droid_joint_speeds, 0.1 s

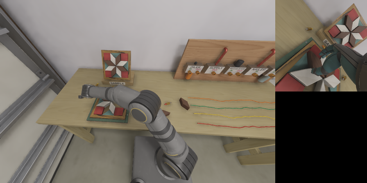R joints -48 38 18 76 -52 58 85, 406 434 922, 0 0 -100, 100 1 0, 50, tips 12 8 105, 18 70 106, 3 70 106. Torso joints 491. Base. Camera 17 164 1459, 65 3 -76, 5 -100 0

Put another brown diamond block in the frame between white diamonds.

[0.01, -0.05, 0.02, -0.07, 0.05, 0.09, -0.09, 0.38, 0.000, 0.000, 0.000, 0.000, 0.000, 0.000, 0.000, 0.000, 0.000, 0.000, 0.000, 0.000, 0.00]
